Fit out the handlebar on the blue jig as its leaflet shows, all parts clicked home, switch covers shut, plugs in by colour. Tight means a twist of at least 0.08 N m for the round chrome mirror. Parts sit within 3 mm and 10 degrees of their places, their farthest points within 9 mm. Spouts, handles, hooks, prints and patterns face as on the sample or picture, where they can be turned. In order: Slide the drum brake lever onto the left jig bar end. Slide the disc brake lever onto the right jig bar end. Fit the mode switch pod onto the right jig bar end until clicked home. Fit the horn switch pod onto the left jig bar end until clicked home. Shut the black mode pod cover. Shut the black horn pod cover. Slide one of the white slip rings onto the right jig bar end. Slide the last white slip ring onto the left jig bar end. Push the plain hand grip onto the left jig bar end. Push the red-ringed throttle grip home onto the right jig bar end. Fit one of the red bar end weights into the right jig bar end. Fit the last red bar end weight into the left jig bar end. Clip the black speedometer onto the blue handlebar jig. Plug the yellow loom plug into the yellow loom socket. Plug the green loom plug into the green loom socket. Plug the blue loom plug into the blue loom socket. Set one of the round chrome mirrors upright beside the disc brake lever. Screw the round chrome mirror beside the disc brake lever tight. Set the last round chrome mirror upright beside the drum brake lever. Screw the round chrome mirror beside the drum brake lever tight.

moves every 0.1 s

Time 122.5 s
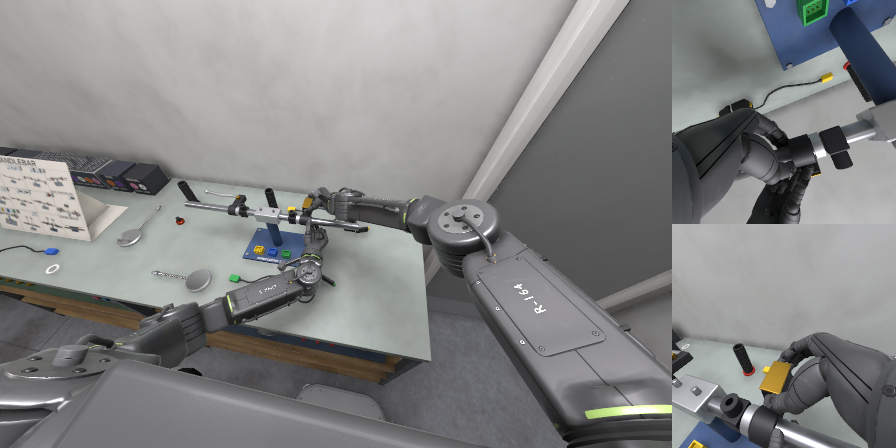C549 R479634381427567513518501598037t513512605i521562605m505562605r492536547l481535542e548573299 L481641368487453587470418451018t509474603i517445605m505443605r492464548l481465543e422619280 E511550

R498499499 L480500504t504490497i502507498m500507497
L478499504
L477499504
hold
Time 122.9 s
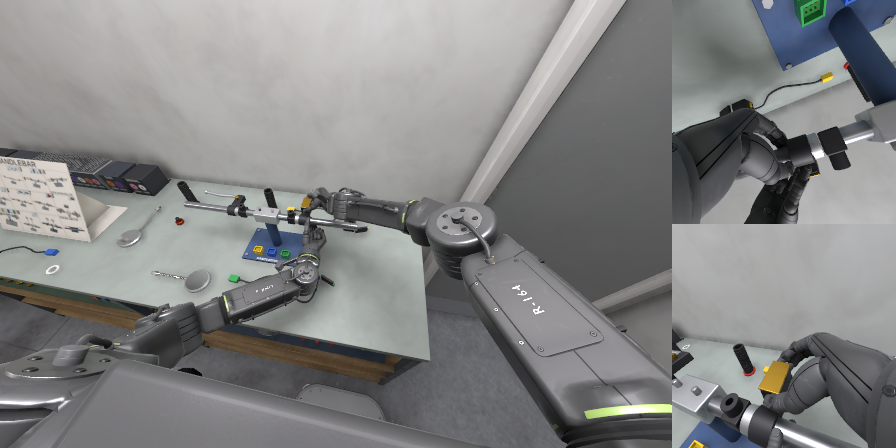C549 R478634381427567513518501598038t513512605i521562605m505562605r492536547l481535542e547574299 L479641369488453587469418452017t508473603i516444605m506442605r492464547l481465543e419619280 E511550

Lt506490497i503509498
hold
hold
R496499499
hold
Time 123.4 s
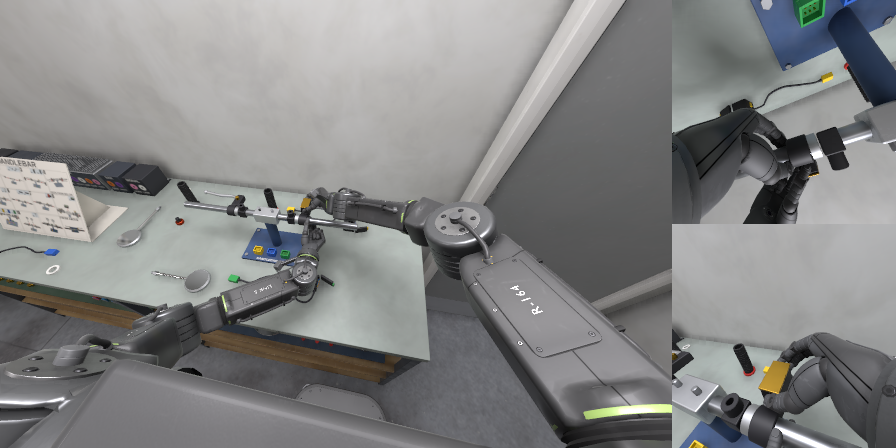C549 R478634381427567513518501598037t513512605i521562606m505562605r492536547l481535542e546574299 L478641369489453587468418452017t507472603i515443605m505441605r492464547l481465543e418618280 E511550

hold
hold
R495499499
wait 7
R497499499t499513498i499492499m500495499 L491500503t505492498i503508499m500507498
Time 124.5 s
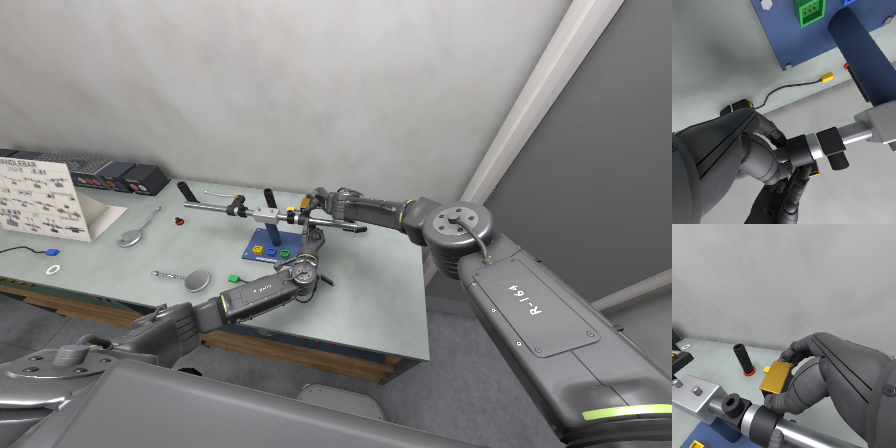C549 R477634381427567513518501598037t512513605i521562606m505562605r492536547l481535542e545573299 L478641369489453587468418452017t507472603i515443605m505441605r492464547l481465543e417618280 E511550

R498500499t499505500i500497500m500498500 L501501499t502497499i501503499m500503499
R499500499t500499500i500501500m500501500 L506507488t500501500i500499500m500499500
Rt500499500 L508514475t500501500i500498500
Rt501499500i500502500m500502500 L508518465t500501500i499498500m500498500
